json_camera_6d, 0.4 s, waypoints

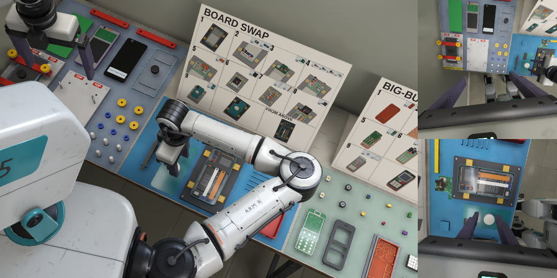R -81 66 1224, -1 45 89, -42 81 -41, 52. L -333 -162 1009, -7 43 90, 98 21 -2, 128. Base. Camera 2031, 7 -43 -90
{"right": {"position": [-0.081, 0.066, 1.224], "rotation": [0.907, 0.379, -0.183, -0.421, 0.809, -0.411], "gripper": 0.052}, "left": {"position": [-0.333, -0.162, 1.009], "rotation": [0.197, -0.880, 0.432, 0.978, 0.208, -0.024], "gripper": 0.128}, "base": [0.000, 0.000, 0.000]}

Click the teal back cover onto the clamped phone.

{"right": {"position": [-0.095, 0.072, 1.232], "rotation": [0.904, 0.409, -0.120, -0.421, 0.808, -0.413], "gripper": 0.052}, "left": {"position": [-0.333, -0.162, 1.009], "rotation": [0.197, -0.880, 0.432, 0.978, 0.207, -0.024], "gripper": 0.128}, "base": [0.000, 0.000, 0.000]}
